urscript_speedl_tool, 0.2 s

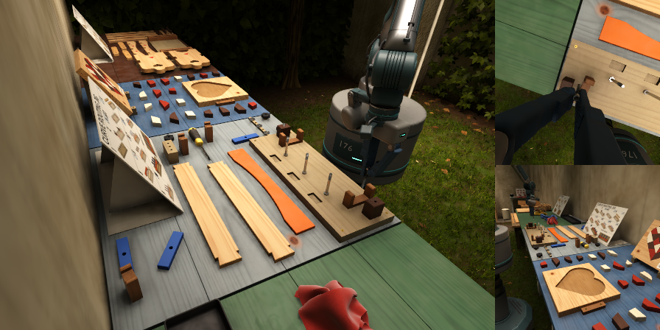R 315 446 619, 3 100 -7, -49 7 87, 6. Base. Camera 597, 2 58 82, 100 -3 0

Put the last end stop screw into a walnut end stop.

speedl(in_tool([-0.086, -0.100, 0.070, 0.06, -0.01, -0.29]), a=5)
rq_move(255)
set_base([0.000, 0.000, 0.00])
